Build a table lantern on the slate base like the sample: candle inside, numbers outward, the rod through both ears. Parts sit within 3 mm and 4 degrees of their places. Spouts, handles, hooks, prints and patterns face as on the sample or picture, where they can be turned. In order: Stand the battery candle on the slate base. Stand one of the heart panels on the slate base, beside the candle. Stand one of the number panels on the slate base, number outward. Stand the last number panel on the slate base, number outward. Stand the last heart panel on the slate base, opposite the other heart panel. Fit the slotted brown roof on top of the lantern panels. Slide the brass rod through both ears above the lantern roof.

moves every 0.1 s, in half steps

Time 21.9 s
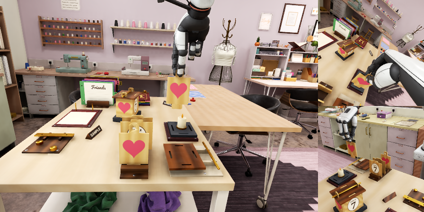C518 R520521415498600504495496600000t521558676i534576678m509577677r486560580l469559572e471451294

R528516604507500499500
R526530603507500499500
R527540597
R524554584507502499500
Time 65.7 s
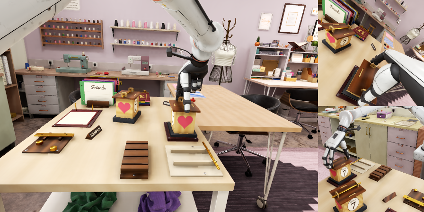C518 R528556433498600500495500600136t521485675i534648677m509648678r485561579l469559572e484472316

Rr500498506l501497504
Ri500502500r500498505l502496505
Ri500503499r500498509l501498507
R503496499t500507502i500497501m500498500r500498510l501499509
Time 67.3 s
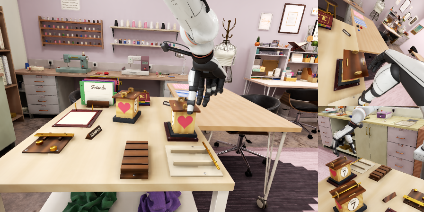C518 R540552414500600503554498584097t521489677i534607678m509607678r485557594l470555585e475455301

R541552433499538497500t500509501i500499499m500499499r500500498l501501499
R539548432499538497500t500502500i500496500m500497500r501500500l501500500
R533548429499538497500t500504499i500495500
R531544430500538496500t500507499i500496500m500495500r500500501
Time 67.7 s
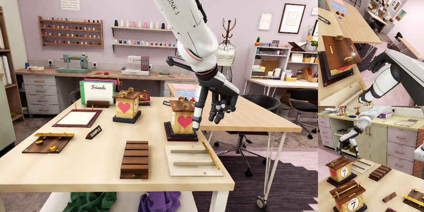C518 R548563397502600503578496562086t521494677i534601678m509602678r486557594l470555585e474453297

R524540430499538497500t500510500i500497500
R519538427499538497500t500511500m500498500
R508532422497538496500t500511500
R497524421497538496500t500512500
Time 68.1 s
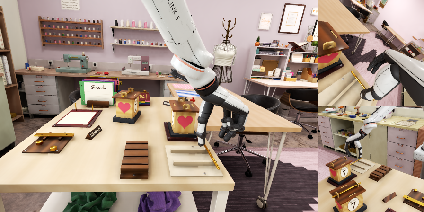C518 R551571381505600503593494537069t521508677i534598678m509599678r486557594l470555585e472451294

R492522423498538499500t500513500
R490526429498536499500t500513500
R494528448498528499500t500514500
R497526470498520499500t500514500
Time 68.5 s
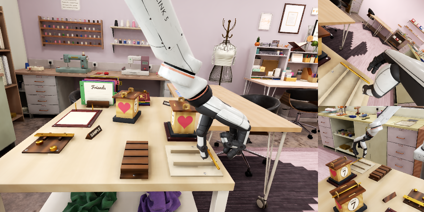C518 R548575367507600503599493513052t521525677i534598678m509599678r486557594l470555585e469449292

R500518487t500506499i500497499m500497499r500500499l500501499
Rt501510498i499494499m500494498r500500496l500501497
Rt500501500i500501500m500501500r500501500l500501500
Rt500506499i500499500m500499500r500501500l501500500
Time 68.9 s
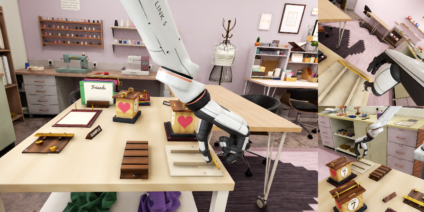C518 R548577365507600502599493509038t522536676i533595677m509595677r486557592l470556583e470449293

Rt499499501i501499501m500499501r500500502l500499502
R502512501497502501500t500505501i500492501m500492501
R501524503496502500500t500509501i500494501m500491501
R501534503t500511500i500493500m500495500
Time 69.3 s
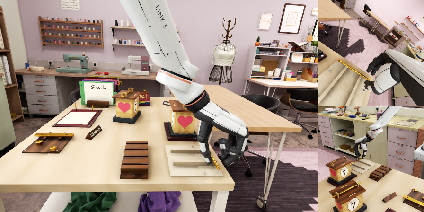C518 R548580365507600500599493508028t522540677i534590679m509589678r486557594l469555585e470451295

R502534501t500505500m500497500
R502522501t500501499i500496499m500498499
Rt500506498i499496498m500495498r500500498l501501498
Rt500501500i500500499m500499500r499500500l501500500
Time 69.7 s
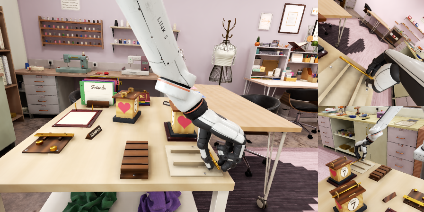C518 R548584366507600499599493508016t522547676i534584678m509585677r486557593l470555584e472452297

Ri500502501r500500501
Rt500499501i500500501m500499501r500500501l500500501
Rt500504500i500496500m500495500
Rt500505500i500494500
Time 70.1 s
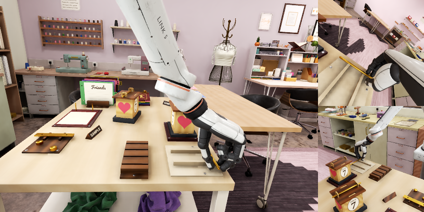C518 R548584366507600499599493508011t522550677i534582678m509581678r486557594l470555585e472452297

Rt500505500i500495500m500495500
Rt500504500i500495500m500495500
Rt500501500i500494500m500495500
Rt500505499i499497499m500498499l501500499
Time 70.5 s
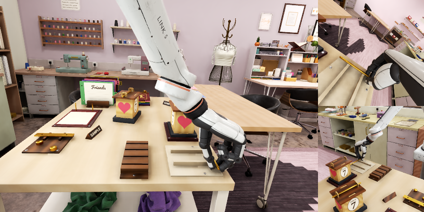C518 R548584366507600500599493508005t522552677i534578679m509578679r486557594l470555585e472452297

Rt501515495i498493497m499494496r500501496l501501497
Rt502525491i497490495m499490494r500500496l501500496
Rt503525490i498488495m499489494r500500496l501501496
R503500499t503525490i498487495m499488494r500500496l501501496
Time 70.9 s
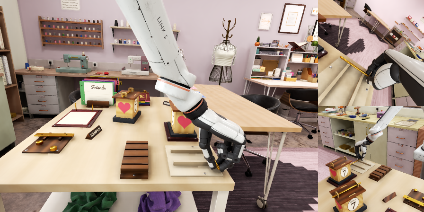C518 R548584366507600499599493508002t522555676i534578678m509578677r486557589l470556580e472452297

R503492499r500500496
R503482499r500501496l500501497
R503470499r500501496l500501497
R503466499
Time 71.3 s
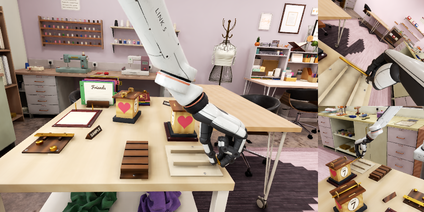C518 R548579365507600499599493508002t522555676i534578678m509578677r486558584l470558576e470451295

R503478499r499501496l500501497
hold
hold
Rr500502498l500501498
hold
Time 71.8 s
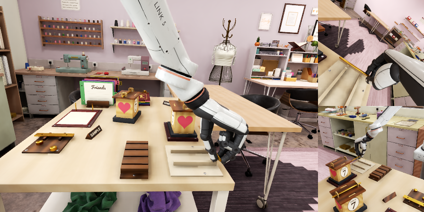C518 R548577365507600499599493508002t522555676i534578678m509578677r486560580l469559573e469450293

R499496502501500498500
R493486506502500492500
R481474511503500484500
R469464519504500478500
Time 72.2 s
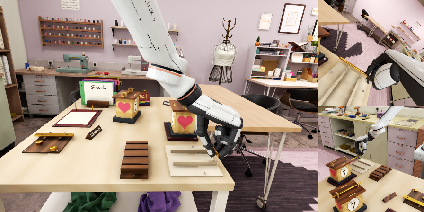C518 R545572367515599501599485508002t522555676i534578678m509578677r486560579l469560572e467449293

R463456522505500471500
R458454524504500469500
R457454526504500469500
R459452527505500467500
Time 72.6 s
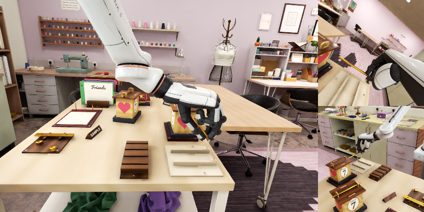C518 R538563372536593503593464507002t522555676i534578678m509578677r486560579l469560572e459447292

R463460522504500469500
R468470520505500471500
R478486518502500477500
R489500515501500483500
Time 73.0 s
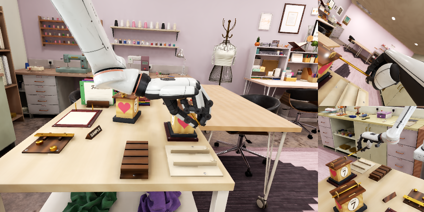C518 R532554377555583506583445506002t522554676i534578678m509578677r486560579l469560572e455448295

R498508510502500490500
hold
hold
hold
hold
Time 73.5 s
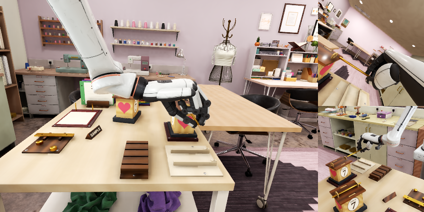C518 R531555379559581507580441506002t522554676i534578678m509578677r486560579l469560572e455449298

R502508510498500499500
R501512521496500498500
R501510521i496486495r499501500
R501504512
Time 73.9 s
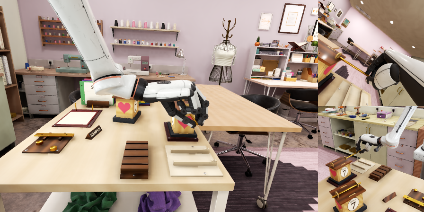C518 R531557382560580505580440507002t522554676i534578678m509578677r486560579l469560572e455451302

R501500512
R501502512
hold
R502502501
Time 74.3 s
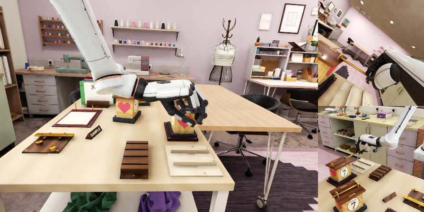C518 R531557384560580505580440507002t521554676i533578678m509577677r485561580l469560572e455452303

hold
hold
R501502512
R499500526
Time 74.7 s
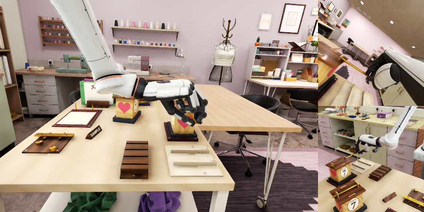C518 R531556386560580505580440507002t521554676i533578678m509577677r485561580l469560572e455452304

R497500547
R499502564
R497504572
R497502572
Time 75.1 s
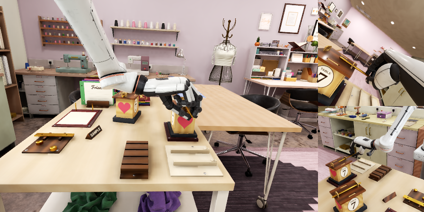C518 R530557400560580505580440507002t521554676i533578678m509577677r485561580l469560572e455457312

R498500561
R498502546
R499502530503500499500
R501502521
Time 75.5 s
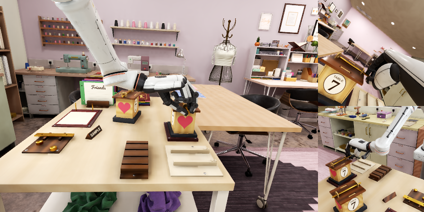C518 R529557409560580504580440506002t521554676i533578678m509577677r485561580l469560572e455463318

R502500514
R501502512
hold
hold
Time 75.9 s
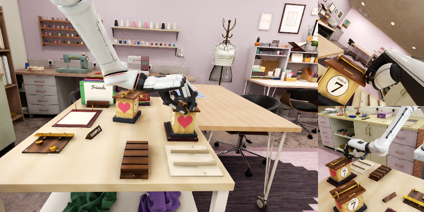C518 R529557412560580505580440506002t521554676i533578678m509577677r485561580l469560572e455464320

hold
hold
R504502497t502519494i498489496m500491496
R504502495t501506498i499496499m500497499
Rt500499500i500501500m500501500
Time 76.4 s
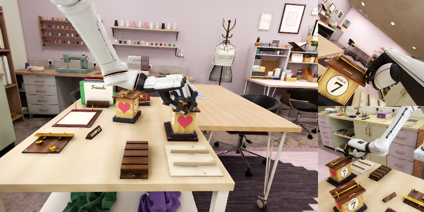C518 R529557411560580505580440506003t521554676i533578678m509578678r485561580l469560572e455464319

R502502496t500499500i500501500
Rt500499500i500502500m500502500
Rt500498500i500502500m500502500
Rt500496500i500504500m500504500
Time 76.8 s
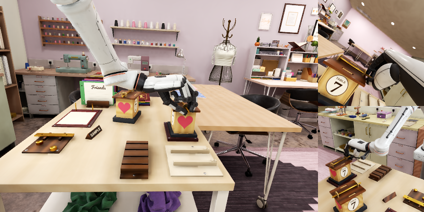C518 R529557411560580505580440506008t521551676i533580679m509580678r485561580l469560572e455464319

Rr500500501l500500501
Rt500499500i500503500m500503500r501497504l500499502
R503500488r501497509l501497507
R506500474r500500506l502495507
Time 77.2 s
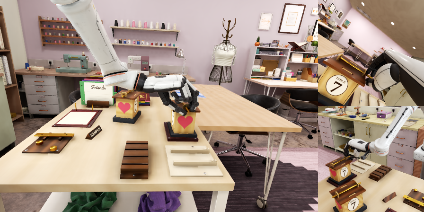C518 R529557411560580505580440506014t521549676i533584679m509584678r486559582l468559574e455463319

R508500464r500499504l501498507
R510498460t500499500r500500503l500501504
R515492472l500501504
R521486488r500500503
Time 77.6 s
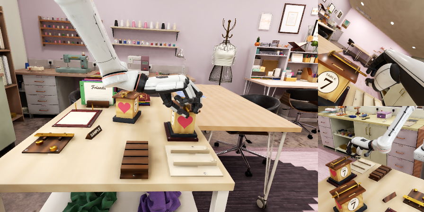C518 R530556404560580505580440506014t521548676i533584679m509584678r486558589l469556582e456459314

R520488505r500500503
R510494516l501499501
R502500519r500499502
R500502520
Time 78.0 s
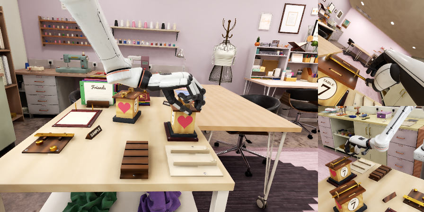C518 R533553405560580505580440506015t521548676i533584679m509584678r486558593l470556585e456460315

R500502518
R502502519
R502502514
hold
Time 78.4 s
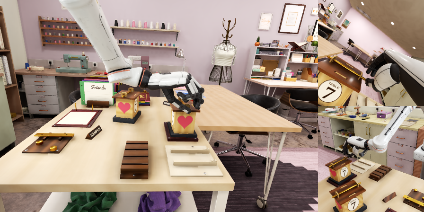C518 R533554410560580505580440506015t521548676i533584679m509584678r486557594l470555585e457462317

hold
R502502496m500501500
R502498481t500494500i501506499m500506500
R505494462t500489500i501512499m500512500
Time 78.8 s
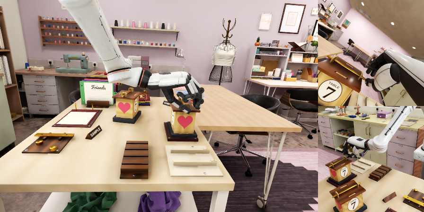C518 R533553409560580505580440506018t521547677i533586678m509586678r486557594l470555585e456461316

R509484444t500487500i500514500m500513500
R508474435m500509500
R507458435
R507450439
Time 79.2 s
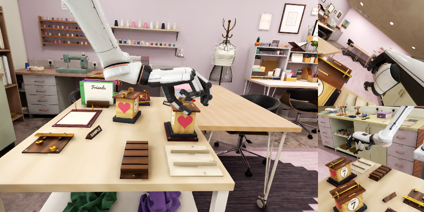C518 R534547396560580506580440506044t521534676i533599678m509599678r486557594l470555585e455453305

R505456456
R507470472
R504486486
hold
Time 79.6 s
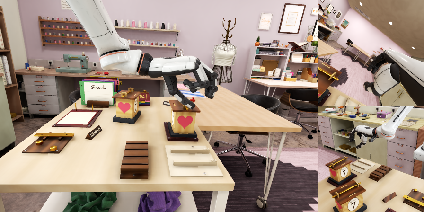C518 R534540389560580506580440506044t521534676i533599678m509600678r486557594l470555585e454448297

R503502499
hold
hold
hold
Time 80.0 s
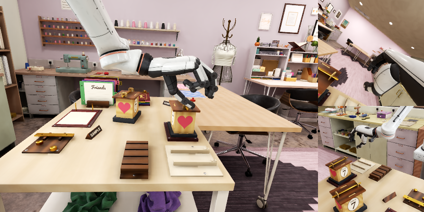C518 R534540389560580505580440506044t521534676i533599678m509600678r486557594l470555585e454448297

hold
hold
hold
hold
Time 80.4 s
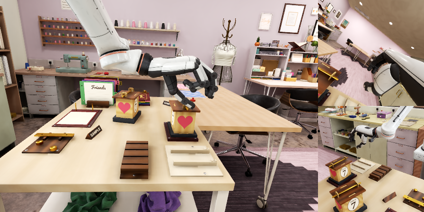C518 R534540389560580505580440506044t521534676i533599678m509600678r486557594l470555585e454448297

done
